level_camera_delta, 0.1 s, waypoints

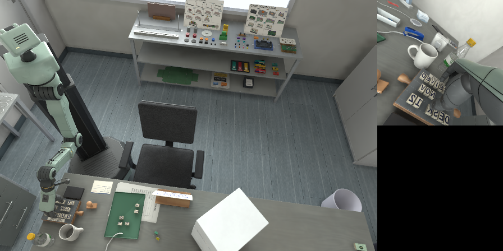R -691 1417 324, 0 100 0, -13 0 -99, 42, tips 19 17 151, 20 99 150, 7 57 103, -13 48 87. Base. Camera 1500, 4 84 55, 100 -5 0

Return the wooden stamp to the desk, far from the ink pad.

R500500500501501500573t499441477i503551480m497592527r493592543 B500500500
